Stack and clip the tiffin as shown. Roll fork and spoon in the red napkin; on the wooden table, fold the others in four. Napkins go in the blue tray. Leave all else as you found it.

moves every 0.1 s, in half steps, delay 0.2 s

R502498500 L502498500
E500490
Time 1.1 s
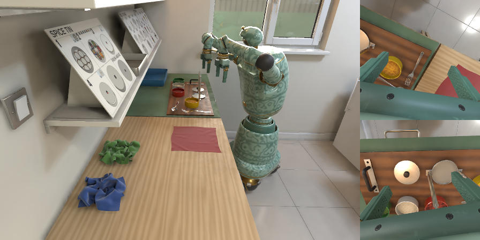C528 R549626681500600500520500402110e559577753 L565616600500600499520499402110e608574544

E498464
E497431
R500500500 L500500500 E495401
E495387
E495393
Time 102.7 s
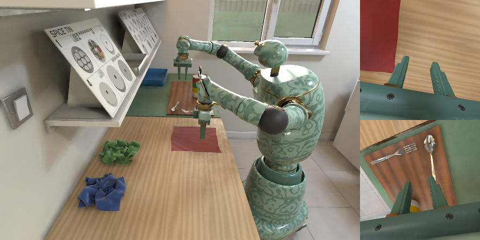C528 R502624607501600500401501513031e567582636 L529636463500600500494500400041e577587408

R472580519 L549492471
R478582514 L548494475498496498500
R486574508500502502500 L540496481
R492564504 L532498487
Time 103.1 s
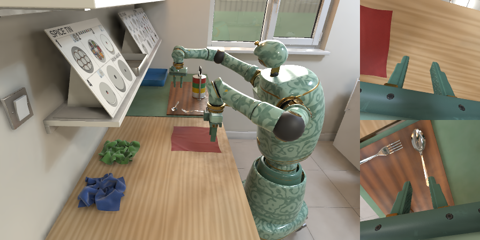C528 R496640612500600500401500516031e564591636 L539635457499600500498500400041e587589402

R498546502 L524498492
R500530502500500500500 L516498494
R500512500
L504500500
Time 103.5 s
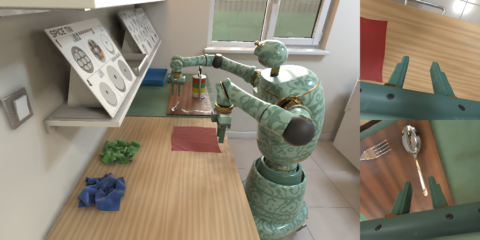C528 R494653613500600500401500516031e563597637 L545635454500600500499500400041e591590399

hold
hold
R502504500
R502510500
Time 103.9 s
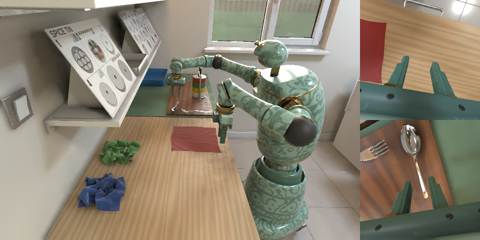C528 R494654613500600500401500516031e563597637 L545635454500600500499500400041e591590399

R500516500
R500522498500498500497
R502530498
R504536498
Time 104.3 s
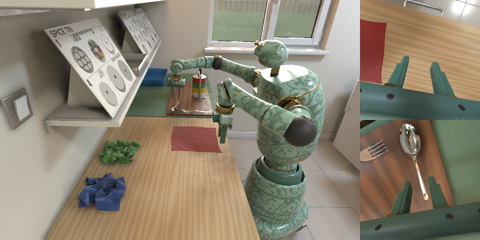C528 R494657612500600500401500516028e562599637 L545635454500600500499500400041e591590399

R502538498
R502536498500498500500
R502532498
R502528498
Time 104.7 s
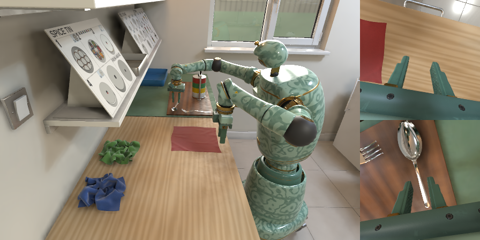C528 R495666612500600500401500515028e562603637 L545635454500600500499500400041e591590399

R502520498
R502512498500498502500
hold
R500500500500500500500
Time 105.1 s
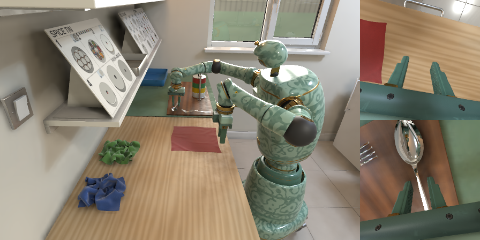C528 R495670612500600500401500514028e562605638 L545635454500600500499500400041e591590399

hold
hold
hold
hold
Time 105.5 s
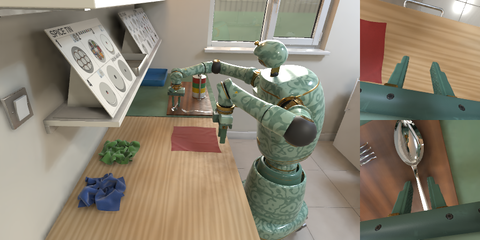C528 R495670612500600500401500514028e562605637 L545635454500600500499500400041e591590399

R502500500
R502504500
R502506500
R500504500
R500504500
R502504500
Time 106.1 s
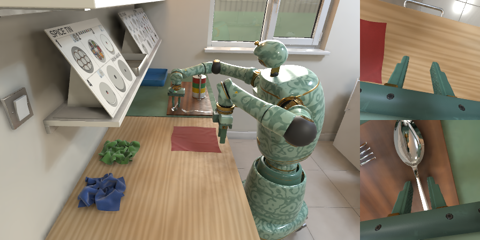C528 R495671612500600500401500514028e562606637 L545635454500600500499500400041e591590399

R502506500
R500498500
hold
hold
hold
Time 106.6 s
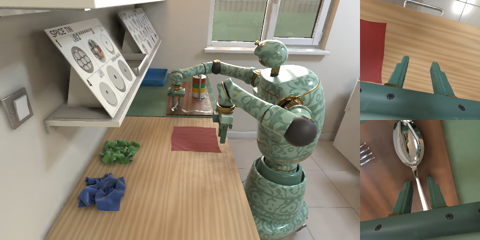C528 R495671612500600500401500514028e562606637 L545635454500600500499500400041e591590399

hold
R502500500
hold
R502498500
R502498500500500500484
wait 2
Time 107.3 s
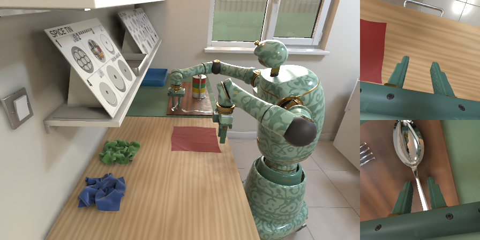C528 R495671612500600500401500514012e562606637 L545635454500600500499500400041e591590399

hold
R500498500500500500488
hold
hold
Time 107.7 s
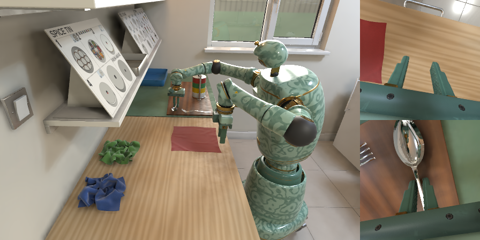C528 R495671612500600500401500514007e562606637 L545635454500600500499500400041e591590399

hold
R502498500
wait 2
R502492500
R502482500
R502470500
R502460498
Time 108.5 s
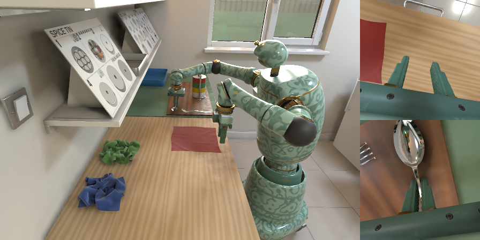C528 R495671612500600500401500514006e562605638 L545635454500600500499500400041e591590399

R504454492
R508452486
R513458470500498500500
R519466454
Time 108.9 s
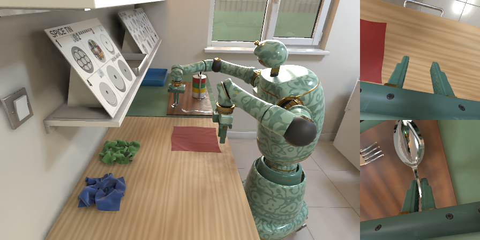C528 R496661610500600500401500514006e563601638 L545635454500600500499500400041e591590399

R525478436500498500500
R529486425500496500500
R532490419500496498500
R532490417500496498500
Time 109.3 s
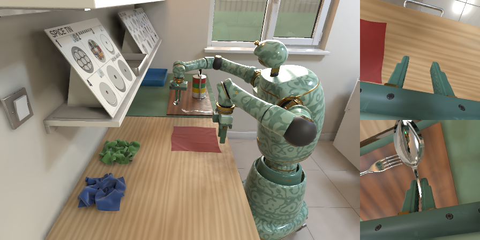C528 R500656600499600500401499512006e562598636 L545635454500600500499500400041e591590399

R532488415
R532488415500496500500
R532490417
R532490417498496500500
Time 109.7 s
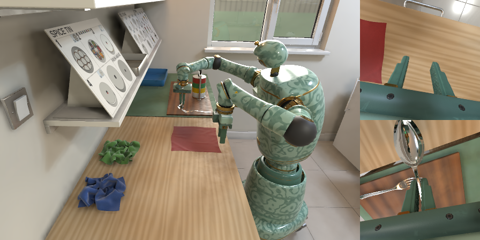C528 R507654580500600501400500509006e558596631 L545635454500600500499500400041e591590399

R532492417498496500500
R532492417500496500500
R532496417500496500500
R532500415
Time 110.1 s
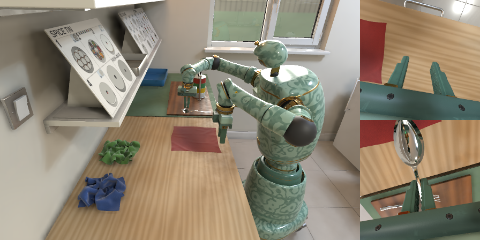C528 R514652563500600501400500507006e554595623 L545635454500600500499500400041e591590399

R532506417498496500500
R532508419
R532510419500498500500
R530510417500498500500
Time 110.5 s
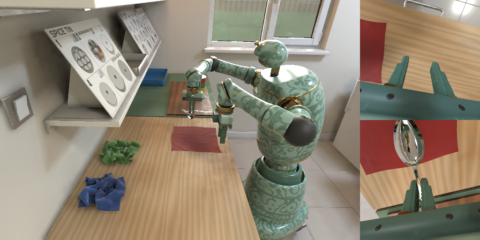C528 R521653545500600500400500504006e550596611 L545635454500600500499500400041e591590399

R532512415500496500500
R532512417498496500500
R531514423
R525516434500498500500
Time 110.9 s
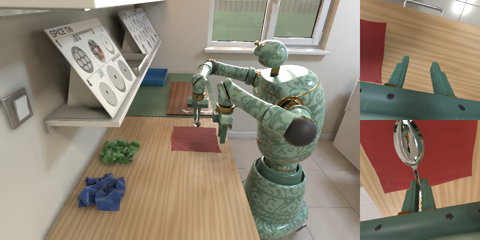C528 R528656527500600501400500502006e546597597 L545635454500600500499500400041e591590399

R519522450500498500500
R515528466
R508532484
R504534494
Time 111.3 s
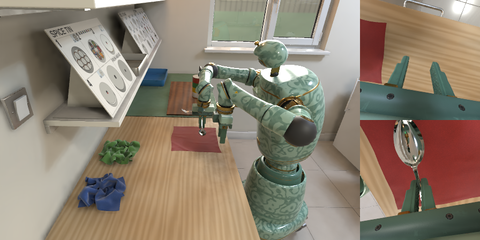C528 R532661516500600501400500501006e546601587 L545635454500600500499500400041e591590399

R500534498
R500528500
R502520502e498522502
R502512502
